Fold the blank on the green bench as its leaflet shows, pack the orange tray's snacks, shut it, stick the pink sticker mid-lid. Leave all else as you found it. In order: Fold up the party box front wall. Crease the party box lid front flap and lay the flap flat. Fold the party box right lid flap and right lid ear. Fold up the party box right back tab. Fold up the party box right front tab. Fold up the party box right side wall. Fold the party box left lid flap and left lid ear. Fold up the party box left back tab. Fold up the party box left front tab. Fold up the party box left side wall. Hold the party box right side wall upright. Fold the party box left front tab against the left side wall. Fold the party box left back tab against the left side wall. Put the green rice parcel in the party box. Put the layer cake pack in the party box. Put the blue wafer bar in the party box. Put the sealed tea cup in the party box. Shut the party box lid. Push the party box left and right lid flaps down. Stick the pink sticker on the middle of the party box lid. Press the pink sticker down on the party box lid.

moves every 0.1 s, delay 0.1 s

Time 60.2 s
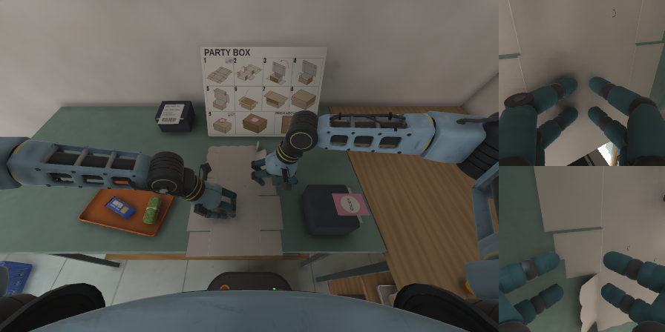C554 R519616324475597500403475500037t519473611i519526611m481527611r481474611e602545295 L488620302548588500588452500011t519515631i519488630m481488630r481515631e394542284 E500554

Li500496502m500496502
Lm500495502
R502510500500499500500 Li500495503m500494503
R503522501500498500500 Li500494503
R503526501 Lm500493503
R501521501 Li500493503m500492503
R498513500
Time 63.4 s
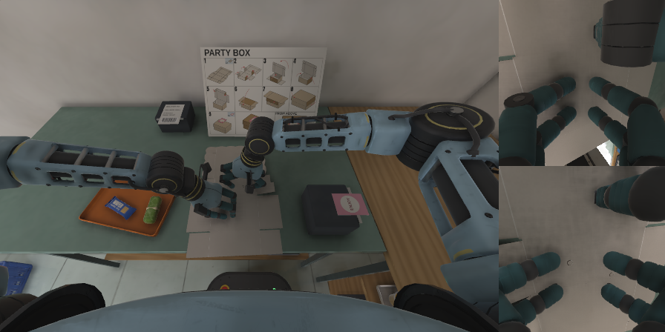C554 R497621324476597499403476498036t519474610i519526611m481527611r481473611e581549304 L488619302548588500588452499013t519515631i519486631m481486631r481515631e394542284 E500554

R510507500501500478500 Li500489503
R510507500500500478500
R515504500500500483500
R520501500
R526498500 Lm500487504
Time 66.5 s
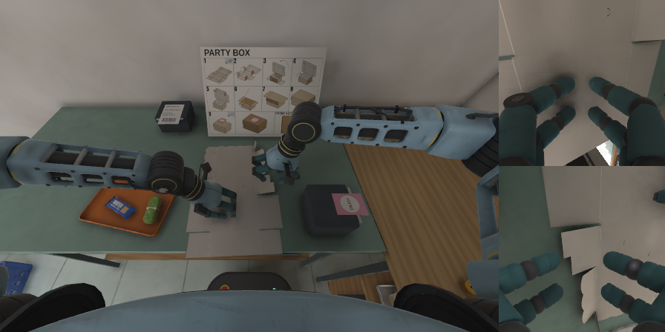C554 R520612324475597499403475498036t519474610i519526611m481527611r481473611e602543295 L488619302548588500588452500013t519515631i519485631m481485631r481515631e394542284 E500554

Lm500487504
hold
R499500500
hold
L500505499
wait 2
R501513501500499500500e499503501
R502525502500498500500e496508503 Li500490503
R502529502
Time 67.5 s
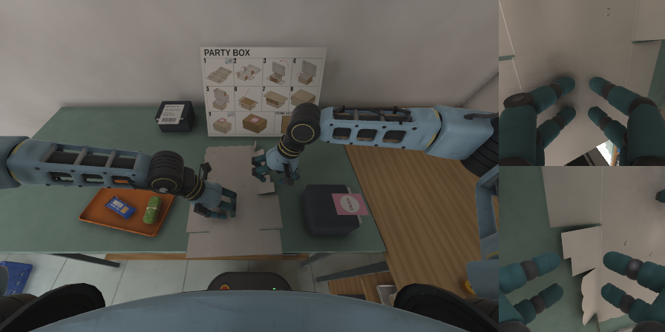C554 R520614325475597499403475498036t519474610i519526611m481527611r481473611e602544295 L488619302548588500588452499013t519515631i519485631m481486631r481515631e394542284 E500554

R501524501500498500500
R500519500 Lm500486503
R499516499
R495511499
R490506499
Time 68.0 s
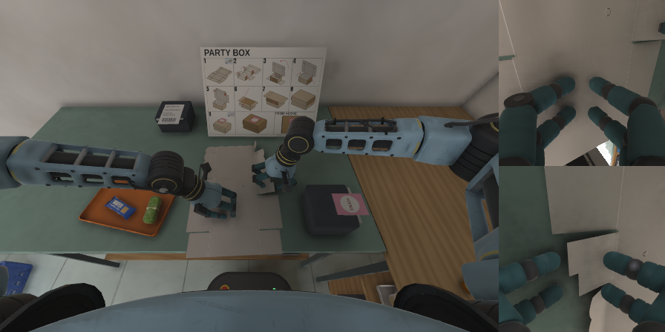C554 R520623325475597498403475496036t519474610i519526611m481527611r481473611e600547296 L488619302548588500588452499013t519515631i519485631m481486631r481515631e394542284 E500554

R486502499
R484499499
R485495499
R486490499
R486485499
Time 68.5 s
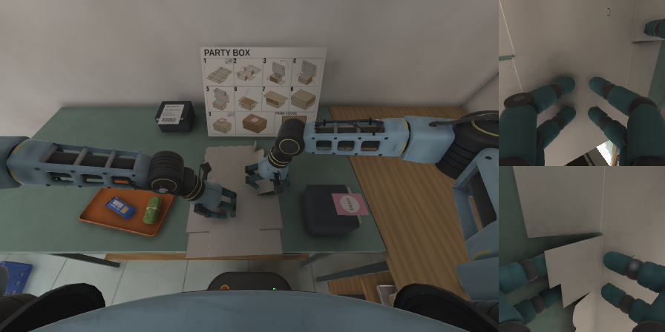C554 R514623325475597498403475496036t519474610i519526611m481527611r481473611e596549298 L488619302548588500588452499013t519515631i519485631m481486631r481515631e394542284 E500554

R485482499500500501500
R483482499500500503500 Li500490502
R481484499500500506500e495495503
R479486499500500509500
R478488499500500512500
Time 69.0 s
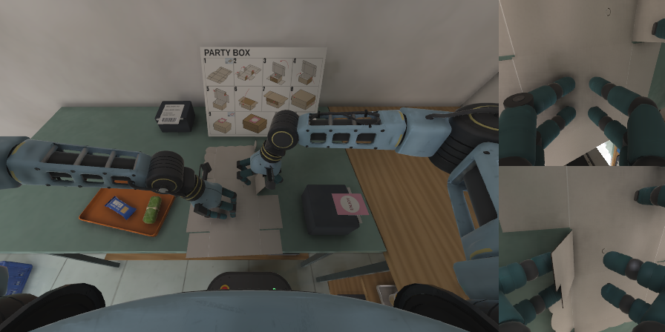C554 R507616325472596499404472496036t519474610i519526611m481527611r481473611e593546300 L488619302548588500588452499013t519515631i519485631m481486631r481515631e394542284 E500554

R477492499500500516500
R477496498499500518500
R478499498499500514500
R479503499
R482511499500500504500 Li500490503
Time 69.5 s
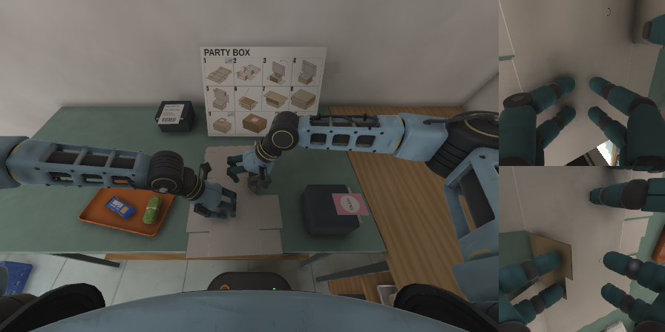C554 R498614324454589498411454496036t519474610i519526611m481527611r481473611e594550299 L488619302548588500588452499013t519515631i519485631m481485631r481515631e393542284 E500554

R485517499500500501500
R493517499501500494500
R500513499501500487500
R505509499501500482500e476485510
R507506500501500480500
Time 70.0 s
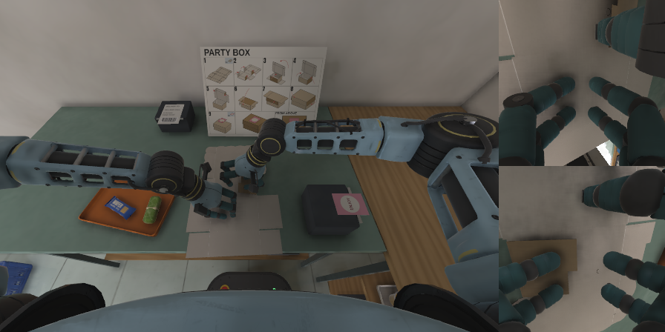C554 R494620324459591498409459496036t519474610i519526611m481527611r481473611e588552302 L488619302548588500588452499013t519515631i519485631m481485631r481515631e394542284 E500554

R508505500501500479500
R508505500502500478500
R508506500502500478500
R507506500502500478500
R507506500501500478500
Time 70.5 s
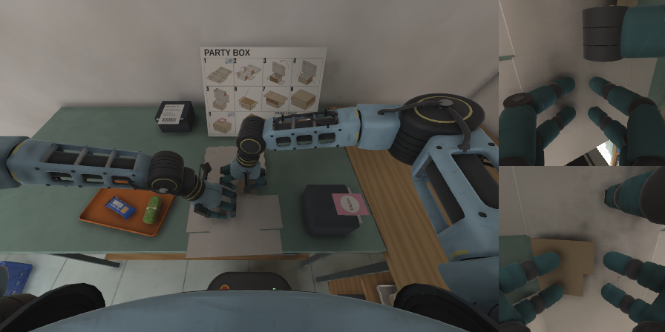C554 R498622324488599499401488496036t519474610i519526611m481527611r481473611e577546305 L488619302548588500588452499013t519515631i519485631m481486631r481515631e394542284 E500554

R508505500501500480500
R514503500501500485500
R521500500
R526498500 Lm500485504
R527496501e522491497
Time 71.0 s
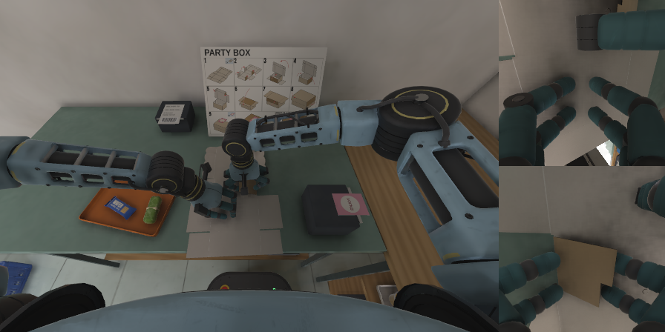C554 R504624324509600500401509496036t519474610i519526611m481527611r481473611e568544307 L488619302548588500588452499013t519515631i519486631m481486631r481515631e394542284 E500554

R522489501
R517482500
R513480500
R511484500
R508490500
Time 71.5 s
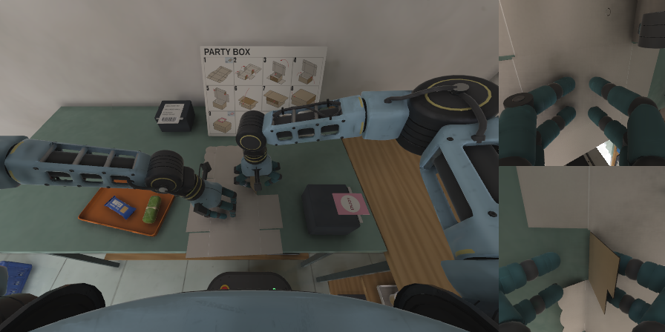C554 R511618325509600501401509496036t519474610i519526611m481527611r481473611e576540305 L488619302548588500588452499013t519515631i519485631m481486631r481515631e394541284 E500554

hold
hold
hold
hold
R500499499e500499500 Le502499503
R500497499e501497500
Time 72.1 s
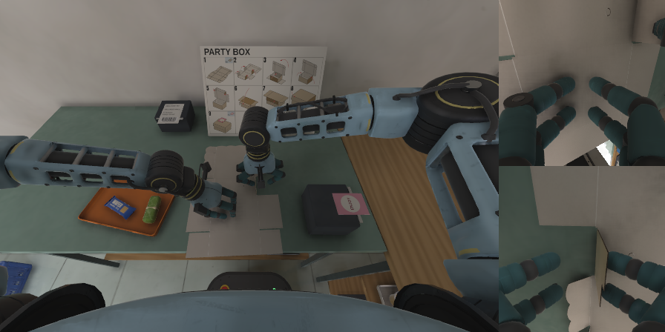C554 R513616325510600501401510496036t519474610i519526611m481527611r481473611e578538305 L488619302548588500588452499013t519515631i519485631m481486631r481515631e394541284 E500554

R500494499e500494500 Le503497504
R500490499e500490500 L500506499i500490503e504496505
R500486500e500486500 Le505494506
R501482500e500482500 Le505492506
R501479500e500479500 Le506491507
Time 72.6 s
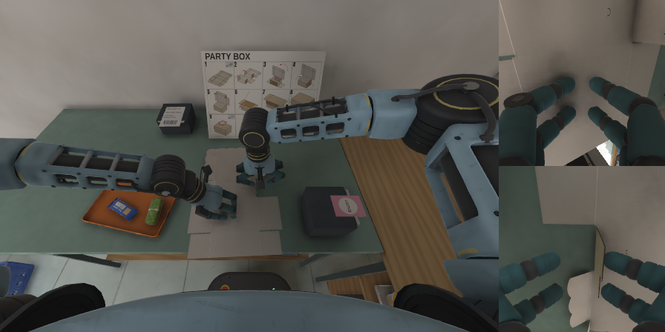C554 R513617325510600501401510496036t519474610i519526611m481527611r481473611e578540305 L488623302548588500588452500013t519515631i519486631m481486631r481515631e394543285 E500554

R501476500e500477500 Le507490507
R500474500e500475500 Le507490507
R500473499e500474500 Le508490507
R500473499e500473500 Le508489507
R501472499e500472500 Le509489507
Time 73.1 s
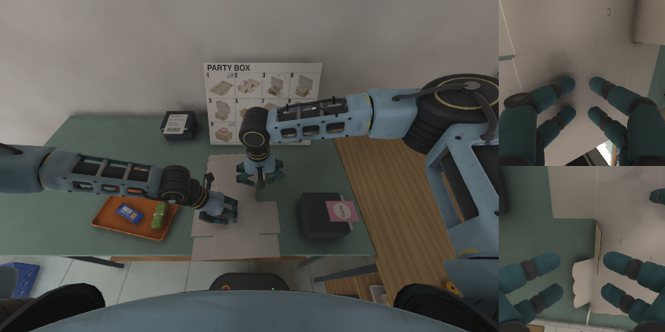C554 R513616325510600501401510496036t519474610i519526611m481527611r481473611e578540305 L488633302548588500588452500013t519515631i519485631m481486631r481515631e397548287 E500554

R501473500e500472500 Le509489507
R501474500e499474500 Le509491506
R500477500e499476500 L500505499m500484504e508492505
R500479500e499479500 Le507494504
R500482500e500482500 Le507495503
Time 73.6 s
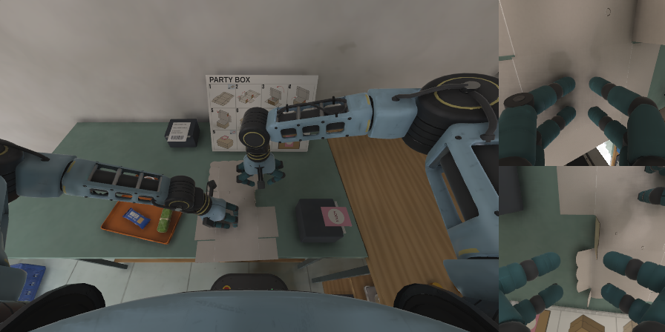C554 R513617325510600501401510496036t519474610i519526611m481527611r481473611e578540305 L488643302548588500588452499013t519515631i519485631m481486631r481515631e399553289 E500554

R501485500e500486500
R501489499e500489500
L500505499
hold
hold
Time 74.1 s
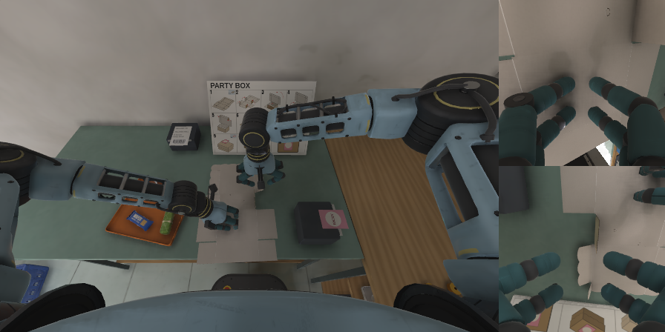C554 R513617325510600501401510496036t519474610i519526611m481527611r481473611e578539305 L488648302548588500588452500013t519515631i519485631m481485631r481515631e401556290 E500554

hold
R504510483500501504500
R507522466499501508500
R510531452499501511500
R511533447499500512500
R511534446499500512500
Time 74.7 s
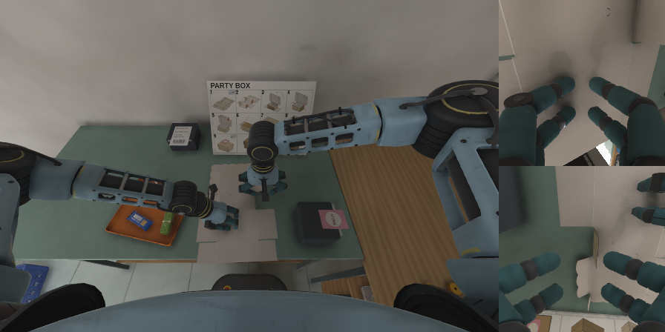C554 R515622317503600500400503496036t519474610i519526611m481527611r481473611e583541304 L488648302548588500588452500013t519515631i519485631m481485631r481515631e401556290 E500554

R511534445499500512500e529520488
R511535445499500513500e529522486
R511534445499500513500e526523485 Li500491502m500485503
R511534445498500513500e527528482
R510532448498500512500e525529481
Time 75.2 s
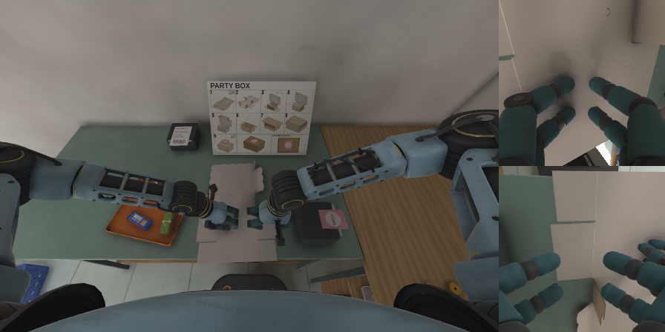C554 R518637295486599500401486496036t519474610i519526611m481527611r481473611e595550299 L488648302548588500588452500013t519515631i519485631m481485631r481515631e401556290 E500554

R507522462499500509500
R504512478
hold
hold
Li500492502m500486503
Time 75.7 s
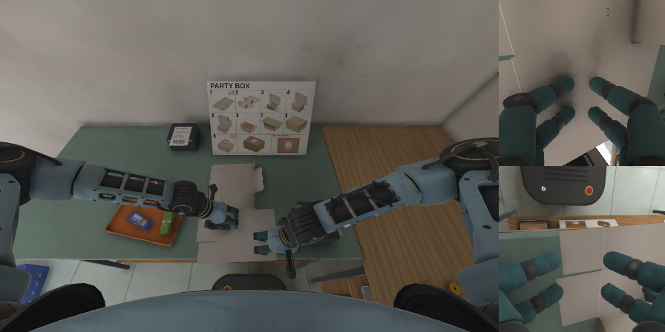C554 R521645281475597499403475497036t519474610i519526611m481527611r481473611e602558293 L488648302548588500588452500014t519515631i519485631m481485631r481515631e401556290 E500554

hold
R500507500
R500520500
R500527500 Li500492503
R500524500
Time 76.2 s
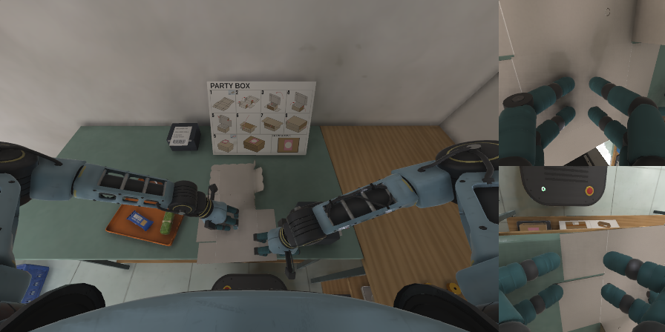C554 R521649281475597499403475497036t519474610i519526611m481527611r481473611e601560293 L488648302548588500588452500013t519515631i519485631m481485631r481515631e401556290 E500554

R498516500 Lm500486504
R495508499
R492503499
R489502499t500499501r500499501 Li500493502
R490497500
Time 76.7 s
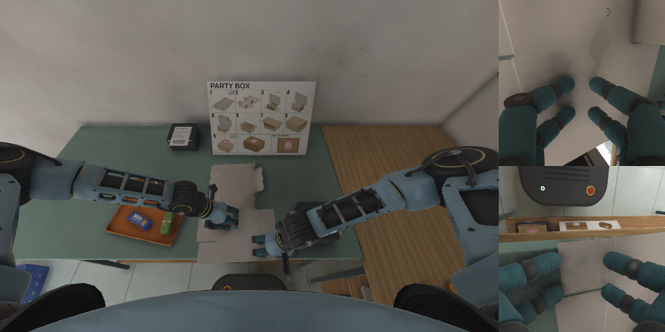C554 R519654281475597499403475497036t519475610i519526611m481527611r481475610e599564294 L488648302548588500588452500014t519515631i519485631m481485631r481515631e401556290 E500554

R492489500 Lm500487503
R492481500t500499501r500499501
R490476500500500500500e496486507
R486475500t500501499
R482477500r500501499
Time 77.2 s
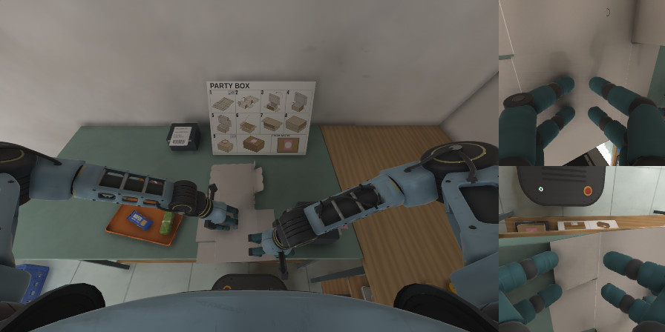C554 R517648281476597499403476497038t519472612i519526611m481527611r481472612e597562295 L488648302547588500588453499014t519515631i519485632m481484631r481515631e400556290 E500554

R478481500500500502500
R475484500500500505500t500502498 Lm500488503
R473489499500500508500r500501499 Li500494501
R472493499500500509500 Lm500489503
R473498499499500510500
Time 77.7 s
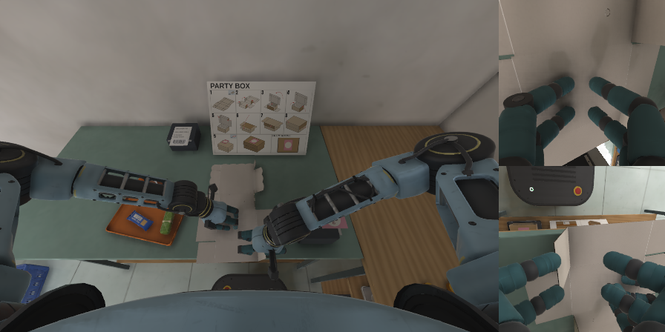C554 R508641281472596499404472497035t519475609i519526611m481527611r481475609e593560299 L488648302548588500588452499014t519515631i519485631m481485631r481515631e401556290 E500554

R474502499499500510500t500499502r500498502 Li500494502
R476506499500500508500t500499501 Li500494502
R479510499
R482516498500500503500
R486522499
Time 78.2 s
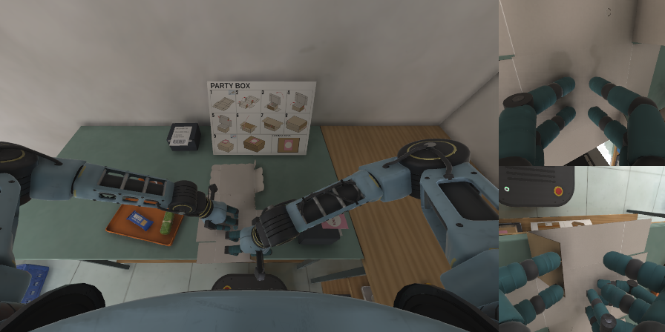C554 R498643281462593499407462497036t519474610i519526611m481527611r481474611e589564299 L488649302548588500588452499013t519515631i519485631m481485631r481515631e401556290 E500554

R492522499500500497500 Lm500488504
R499517499501500490500
R505511500501500484500e471496510
R508508500501500480500
R509507500501500479500
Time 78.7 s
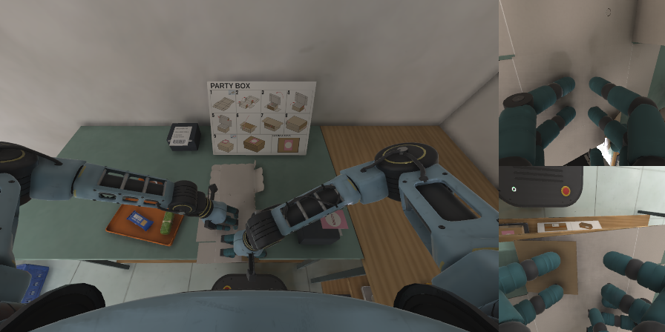C554 R497650281472596499404472497036t519474610i519526611m481527611r481474611e581569300 L488649302548588500588452499013t519515631i519485631m481485631r481515631e401556290 E500554

R510507500501500478500
R510507499501500478500
R510507500501500477500
R513505500501500481500 Li500494503
R519501500
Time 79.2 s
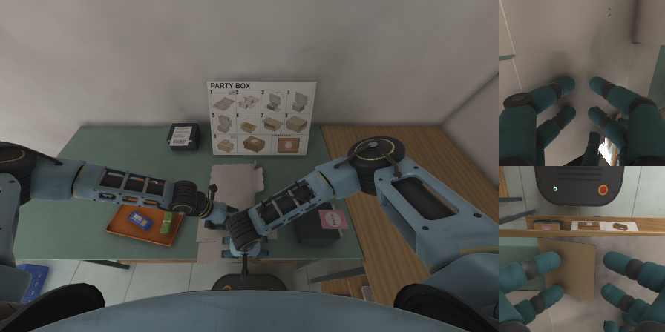C554 R501653281503600500400503497036t519474610i519526611m481527611r481474611e567567303 L488649302548588500588452499013t519515631i519485631m481486631r481515631e401556290 E500554

R525499500
R529497500500500498500
R526493500 Li500493502
R520485500
R515481500 Lm500487503
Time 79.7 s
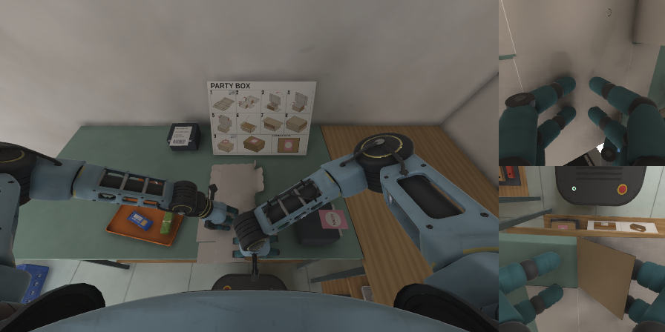C554 R511652281510600500401510497036t519474610i519526611m481527611r481474611e570566304 L488649302548588500588452500013t519515631i519486632m481486631r481515631e401556290 E500554

R513482500
R510487500
hold
hold
Lm500487503
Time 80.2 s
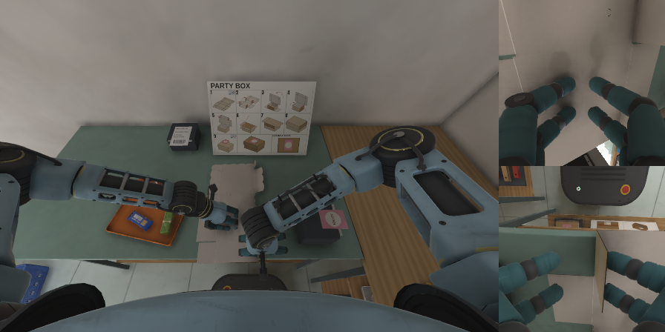C554 R515646281510599500401510497036t519474610i519526611m481527611r481474611e575561304 L488649302548588500588452500013t519515631i519486631m481486631r481515631e401556290 E500554

hold
Li500493501
hold
hold
hold
R502500499
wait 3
